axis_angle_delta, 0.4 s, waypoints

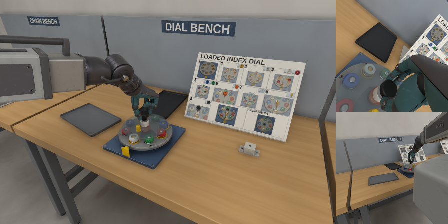R 648 -179 119, -1 1 -100, 100 -5 -1, 30, tips 15 24 122, 24 70 123, 6 69 123, -8 29 65, -17 31 57. Base. Camera 138 -590 494, 74 45 -50, 50 -86 -3

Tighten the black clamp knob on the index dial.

position: 0.1 0.1 0.0; rotation: -0.02 0.00 -1.00 45.6; gripper: 1.5; thumb: 0.2 1.8 -0.5; index: -0.1 -0.9 -0.2; middle: 0.0 -1.0 -0.3; ring: 0.0 0.0 -0.1; little: 0.1 0.0 0.1
base: 0.0 0.0 0.0
